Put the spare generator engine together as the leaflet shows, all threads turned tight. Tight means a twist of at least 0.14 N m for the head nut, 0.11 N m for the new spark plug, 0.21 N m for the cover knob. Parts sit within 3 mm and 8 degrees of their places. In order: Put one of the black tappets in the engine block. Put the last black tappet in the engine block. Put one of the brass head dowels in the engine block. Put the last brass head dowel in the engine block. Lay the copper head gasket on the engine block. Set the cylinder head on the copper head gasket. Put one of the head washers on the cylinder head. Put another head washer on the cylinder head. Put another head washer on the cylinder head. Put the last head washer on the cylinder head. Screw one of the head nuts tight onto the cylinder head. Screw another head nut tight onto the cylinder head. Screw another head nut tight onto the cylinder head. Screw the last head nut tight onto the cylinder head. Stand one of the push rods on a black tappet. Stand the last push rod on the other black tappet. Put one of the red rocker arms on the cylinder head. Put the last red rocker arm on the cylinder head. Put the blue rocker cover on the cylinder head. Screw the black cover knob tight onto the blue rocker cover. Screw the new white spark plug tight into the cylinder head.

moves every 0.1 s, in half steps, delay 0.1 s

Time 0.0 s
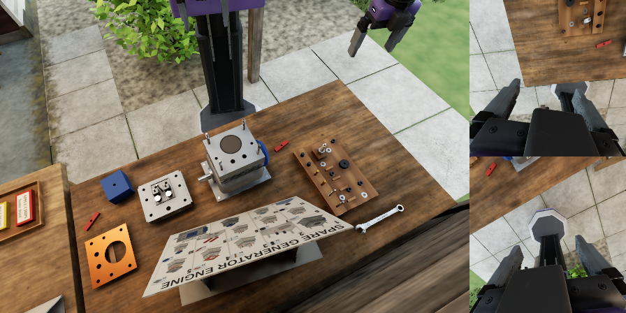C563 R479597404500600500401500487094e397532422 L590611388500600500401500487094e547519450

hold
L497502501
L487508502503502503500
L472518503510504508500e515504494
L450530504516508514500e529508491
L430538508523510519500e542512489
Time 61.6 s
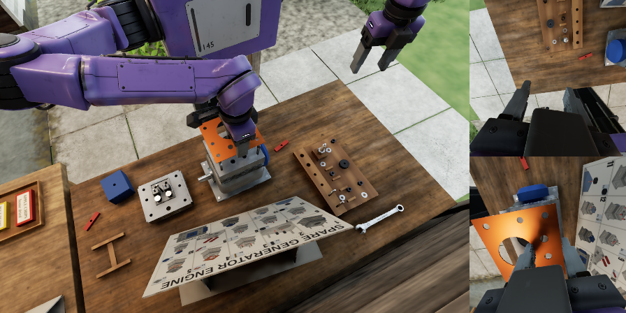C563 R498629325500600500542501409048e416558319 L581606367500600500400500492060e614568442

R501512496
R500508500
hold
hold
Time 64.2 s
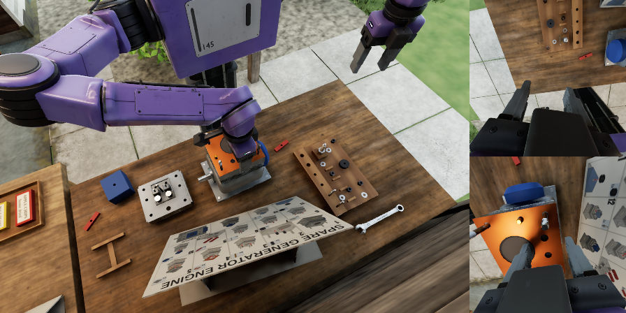C563 R499642323500600500543500410061e418564316 L581606367500600500400500492060e614568442

R466414495500452500500e450482517
R439408487500442500500e422490524
R409420482500434500500e398506533
R387448478500432500511e380524541
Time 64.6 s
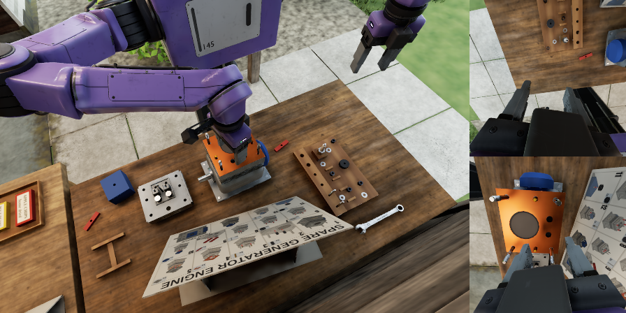C563 R492628322500600500566500425061e411561319 L581606367500600500400500492060e614568442

R373480476500430500500e372546551
R371512475499430502500e379560558
R373538476501430503500
R379556476501432503500
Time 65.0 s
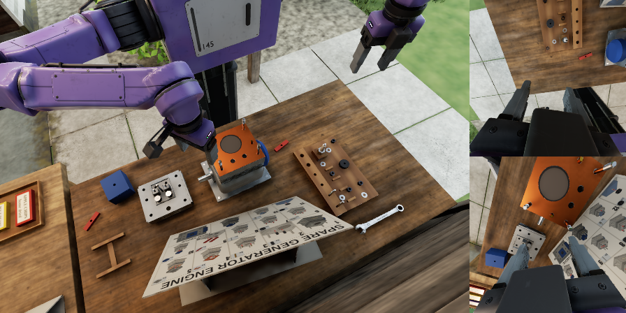C563 R472625318501600499590499457072e390567327 L581606367500600500400500492060e614568442

R385572478501432503500
R391584478499432502500
R398594482499430502500
R407598483499432502500
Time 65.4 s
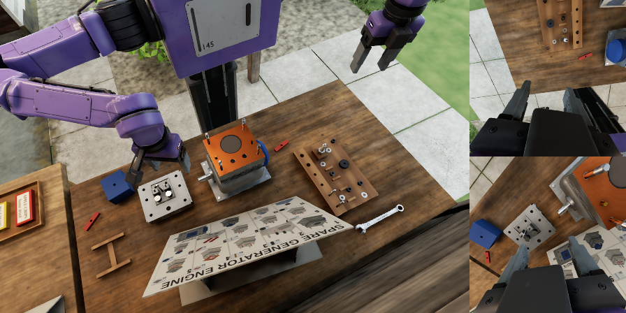C563 R453637314501600500600499496072e374579340 L581606367500600500400500492060e614568442

R417600484499434502500
R432590487500442500500
R453576490500454500500
R472552495500470500500
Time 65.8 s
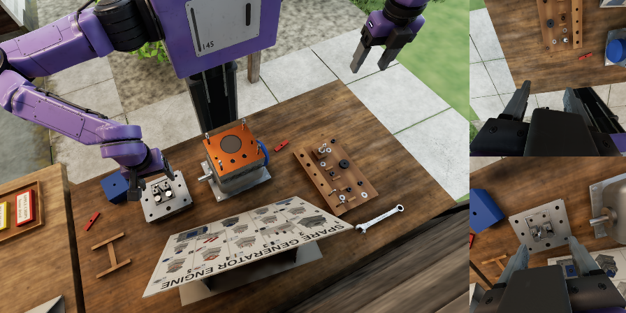C563 R439653312500600500595500532072e367585351 L581606367500600500400500492060e614568442

R486528497497484501500
hold
hold
R500498500500500500500
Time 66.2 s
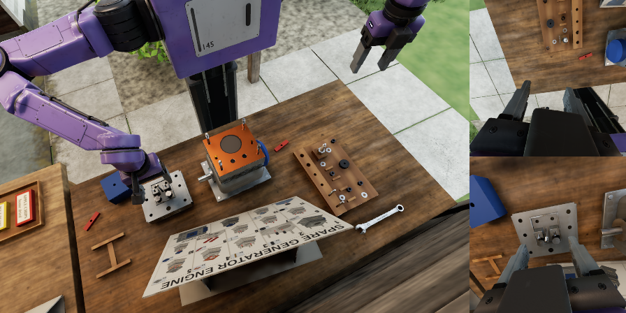C563 R436658311500600500591500542072e366586353 L581606367500600500400500492060e614568442

hold
hold
R500516500
R498534499
R498546499
